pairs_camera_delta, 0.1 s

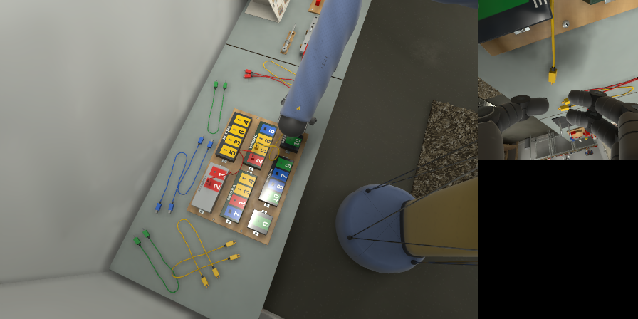R 257 -214 1193, 27 -28 92, -76 -65 2, 25, tips 0 -24 159, 15 23 160, -15 23 160. Base. Camera 2005, -5 -32 -95

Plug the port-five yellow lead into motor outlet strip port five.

position x=+1 y=+6 z=+33 rotation rx=-0.5 ry=-0.8 rz=-0.6 grip=+1 thumb thumb_x=+0 thumb_y=+0 thumb_z=+0 index index_x=+0 index_y=+0 index_z=+0 middle middle_x=+0 middle_y=+0 middle_z=+0 | base forward=+0 left=+0 turn_left=+0.0
